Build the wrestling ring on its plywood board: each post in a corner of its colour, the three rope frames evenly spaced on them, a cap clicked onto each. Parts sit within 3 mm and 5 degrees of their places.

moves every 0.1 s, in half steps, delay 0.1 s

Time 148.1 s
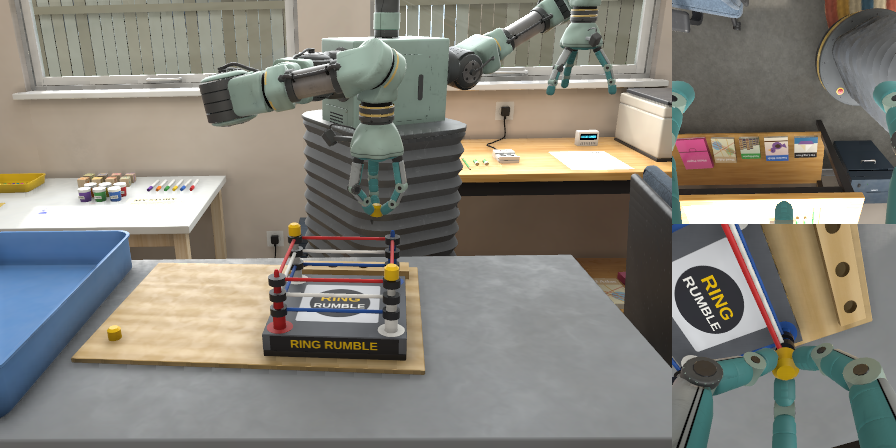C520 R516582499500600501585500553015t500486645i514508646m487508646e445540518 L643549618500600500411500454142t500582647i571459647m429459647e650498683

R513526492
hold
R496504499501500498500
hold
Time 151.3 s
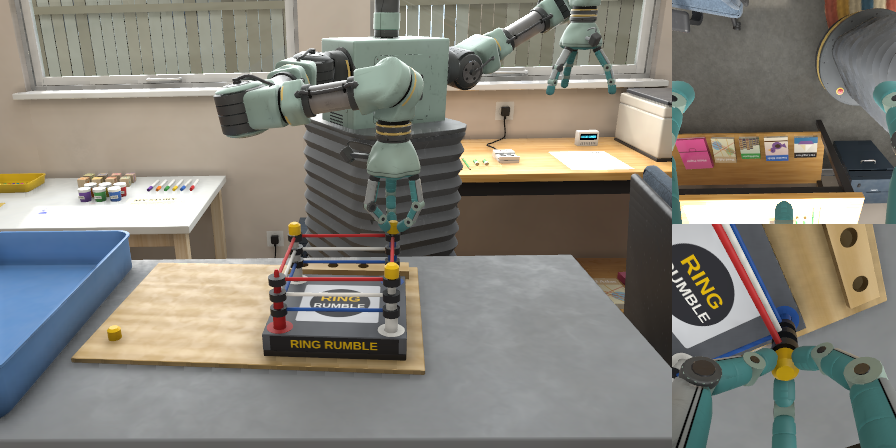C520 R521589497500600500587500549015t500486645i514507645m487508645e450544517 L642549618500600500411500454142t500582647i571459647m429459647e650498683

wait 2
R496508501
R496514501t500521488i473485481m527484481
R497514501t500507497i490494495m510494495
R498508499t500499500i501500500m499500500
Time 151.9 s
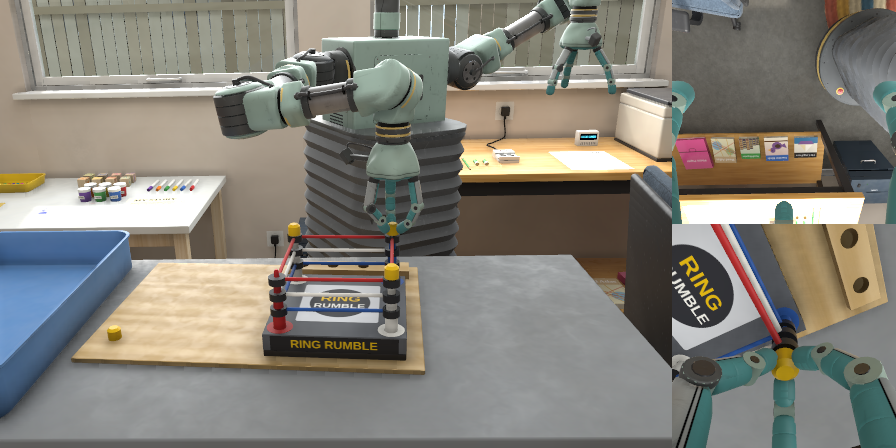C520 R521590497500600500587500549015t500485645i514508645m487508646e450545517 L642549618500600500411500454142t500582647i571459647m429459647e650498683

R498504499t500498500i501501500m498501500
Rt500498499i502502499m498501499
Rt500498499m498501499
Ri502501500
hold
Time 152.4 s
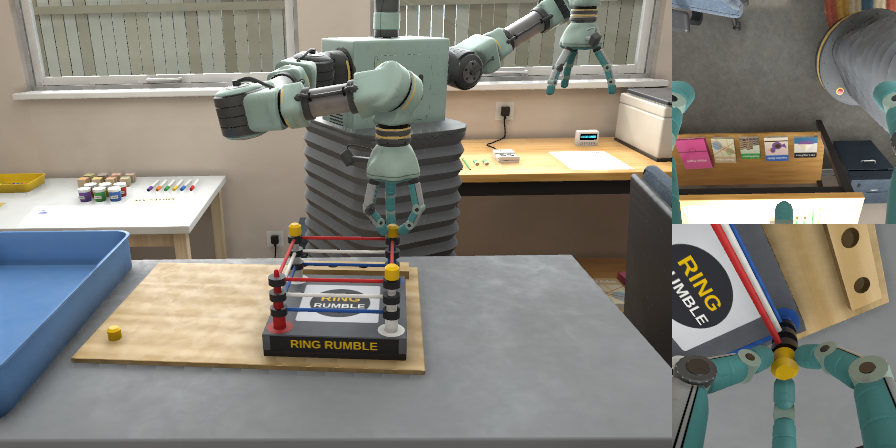C520 R521591497500600500587500549022t500481645i517509645m484510645e450545517 L642549618500600500411500454142t500582647i571459647m429459647e650498683

R498500499t500497501i502501501m497502501
R498482499t500496501i502502501m497502501
R496458501i502502501m497502501
R484432497m498501501
R468422493500502500500t500503500i497498500m502498500
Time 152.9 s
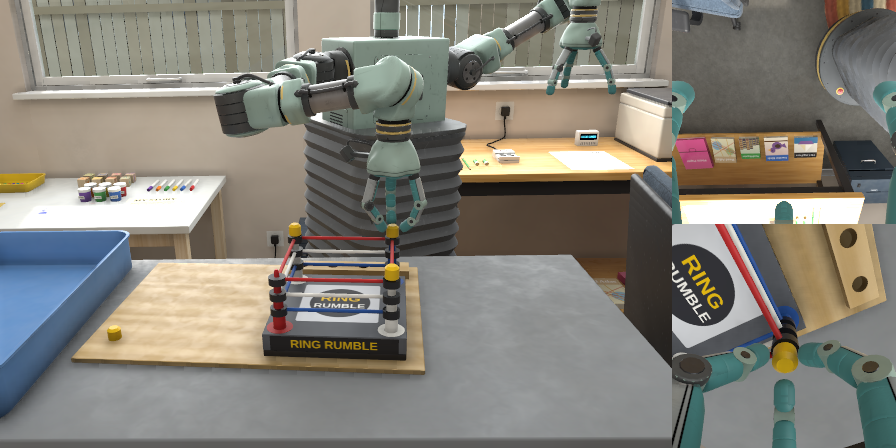C520 R521588497500600500587500549029t500478646i519511646m481511646e450543517 L642549618500600500411500454142t500582647i571459647m429459647e650498683

R449446488499514502500i496498500m503498500
R431484486499528504500t500504500m504497500
R407518480496538505500t500499500i499499500m501500500
R392534475496540505500t500507498i490494496m509495496
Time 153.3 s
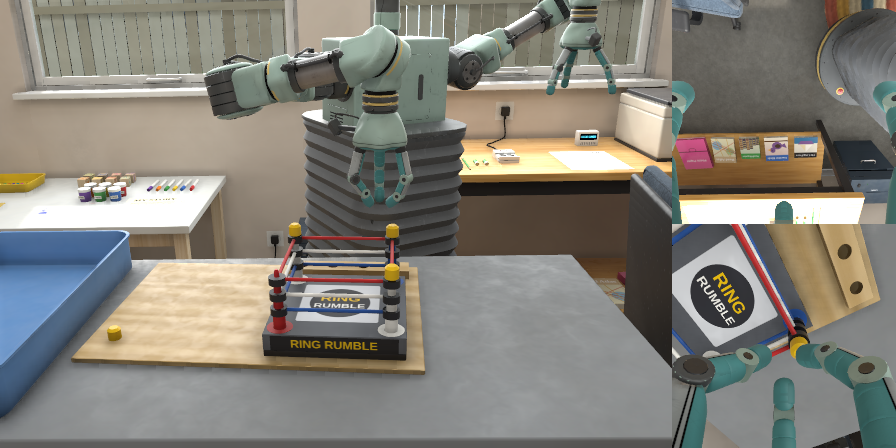C520 R514577495499600499591501542023t500480646i516510647m483510646e445537519 L643549618500600500411500454142t500582647i571459647m429459647e650498683

R385538472496540505500t500502500i499499500m502499500
R384538474496540505500t500506498i492495496m508495496
R384538474496542505500t500499502i503502502m498501502
R382538473496542505500
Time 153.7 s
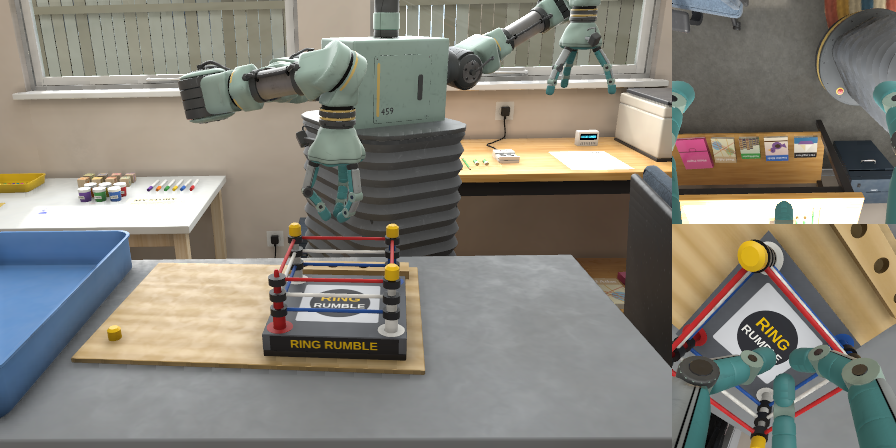C520 R493583490496600497598505518014t500484645i512507645m487507645e431540525 L642548618500600500411500454142t500582647i571459647m429459647e650498683

R383538471498542506500
R383538471496540505500t500499500
R383540471496540505500i501501500
R382540473496540505500
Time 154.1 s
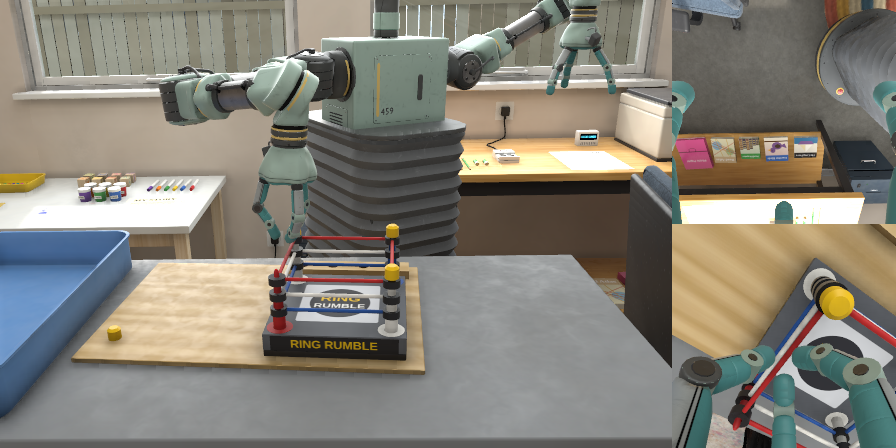C520 R472589485492600497599508491017t500483647i514508647m486508646e421542532 L642548618500600500411500454142t500582647i571459647m429459647e650499683

R384538474496540505500
R385538472496540505500
R385540472496542505500
R383540471496542505500
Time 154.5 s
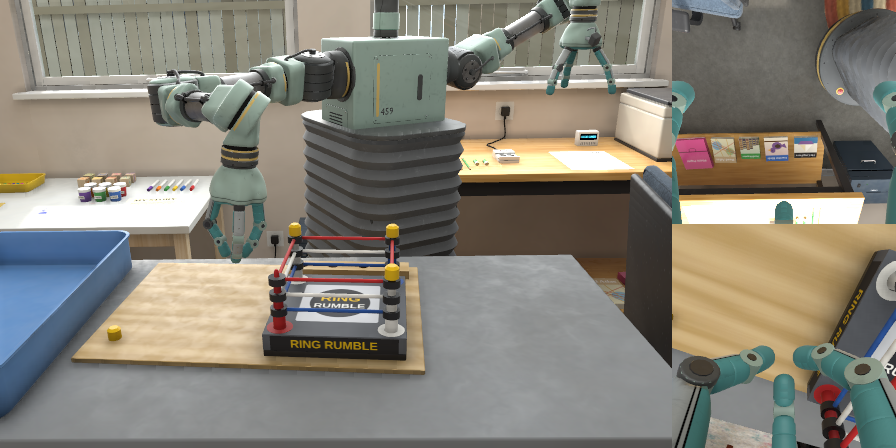C520 R451596481488599497594510466018t500483646i515509646m486508646e414543538 L642548618500600500411500454142t500582647i571459647m429459647e650499683

R383540471496540505500
R383538471496540505500
R383540471497540508500
R384538470497540508500
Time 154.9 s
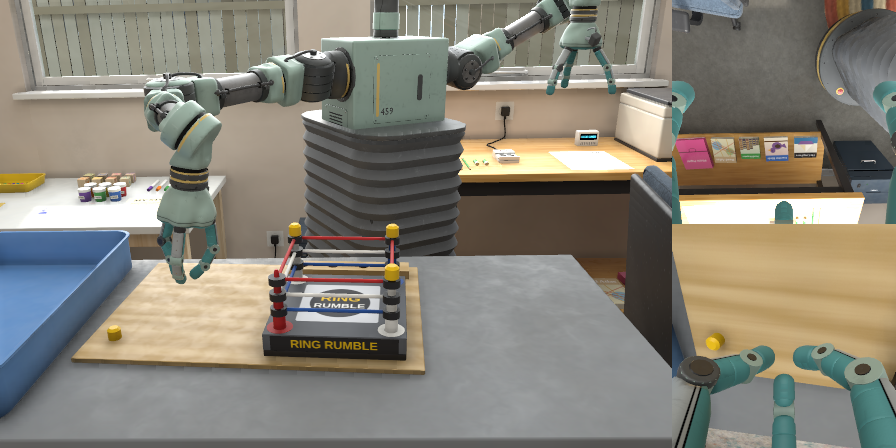C520 R430602476484599499581512443018t500483646i515509646m486508646e411545541 L642548618500600500411500454142t500582647i571459647m429459647e650499683

R390538470496538505500
R398534470496536505500
R416528474497528503500
R438522478497520503500
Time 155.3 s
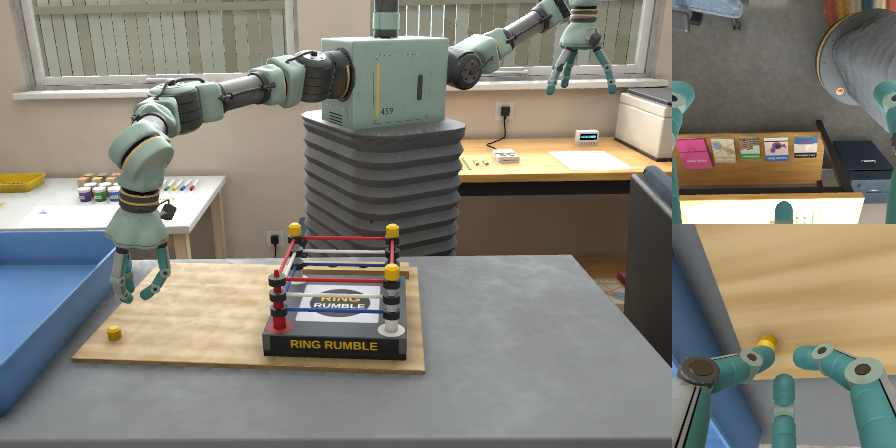C520 R410608471481598501564513424018t500483646i515509646m486508646e414548538 L642549618500600500411500454142t500582647i571459647m429459647e650499683

R463514485
R482508490499504502500
hold
hold
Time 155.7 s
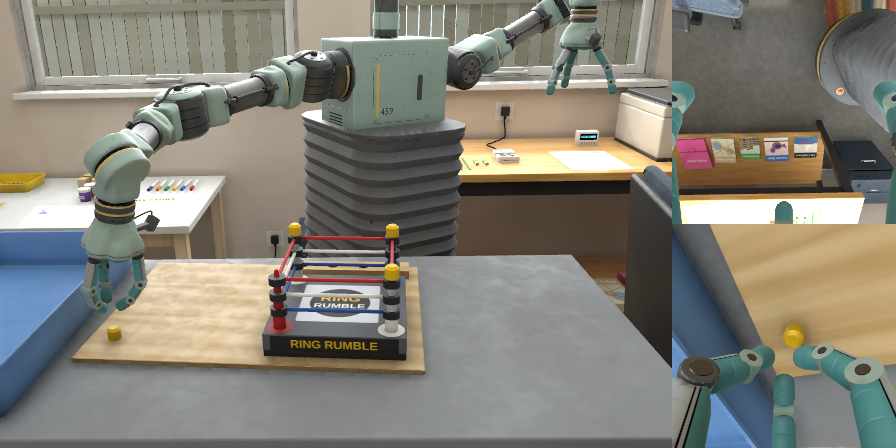C520 R402611469479598502557513419018t500483646i515509646m486508646e418550535 L642549618500600500411500454142t500582647i571459647m429459647e650499683

hold
R494520492
R495536490
R497548490
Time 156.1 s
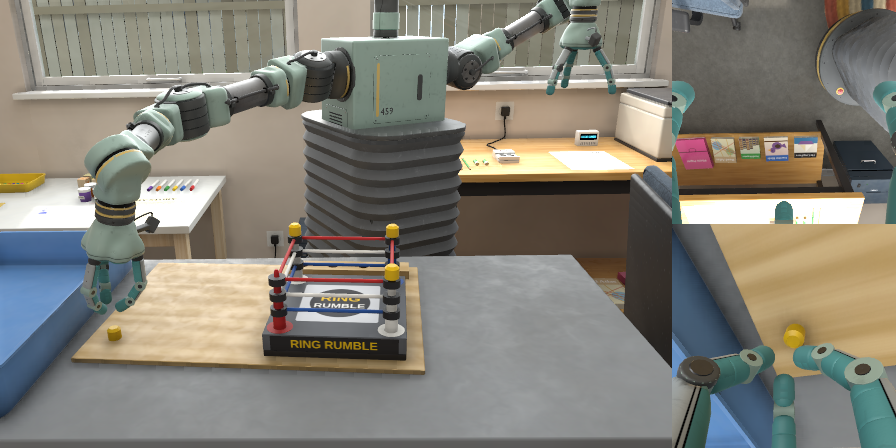C520 R402612469479598502557514419018t500483646i515509646m486508646e418550535 L642549618500600500411500454142t500582647i571459647m429459647e650499683

R497546490
R494542492
R494536492
R494526492
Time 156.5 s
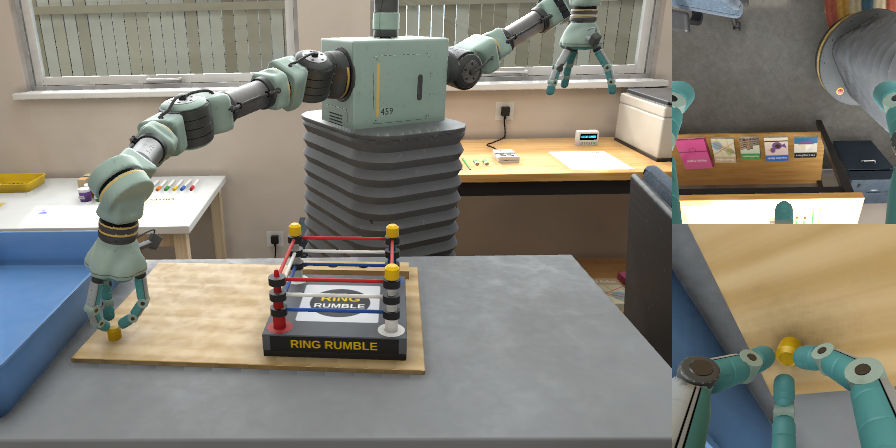C520 R402620469479598502557514419018t500483646i515509646m486508646e420553534 L642549618500600500411500454142t500582647i571459647m429459647e650499683

R496514492
R501506496
R508504501
R511504506m499501500
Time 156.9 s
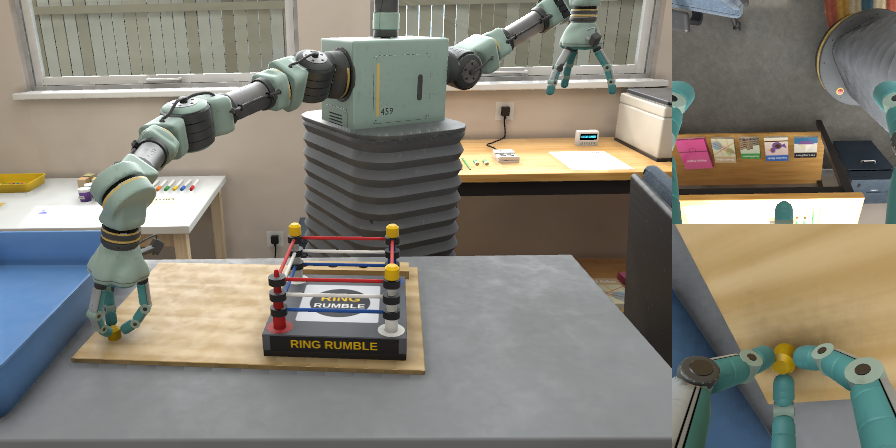C520 R403622469479598502557514419018t500483646i515509646m486508646e420555534 L642549618500600500411500454142t500582647i571459647m429459647e650499683

R510504508
R505504504
hold
hold
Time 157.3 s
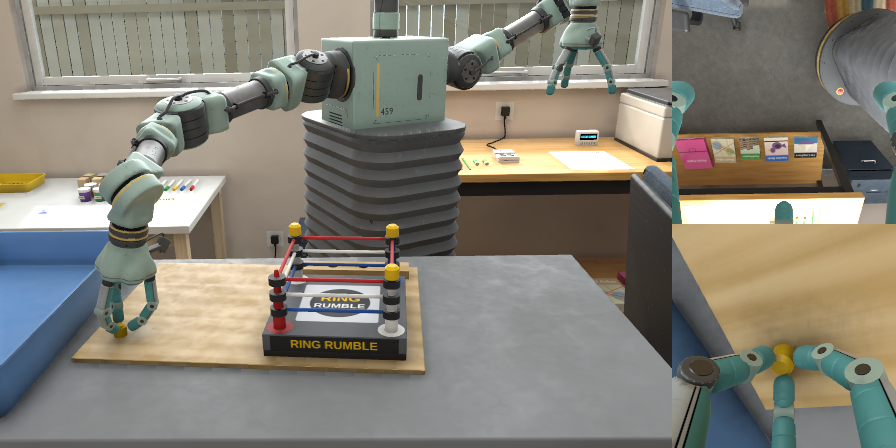C520 R405621471479598501557514419019t500483646i515509646m485509646e417554537 L642548618500600500411500454142t500582647i571459647m429459647e650499683

hold
hold
Rt500496500i504502500m497502500
hold
Rt500496500
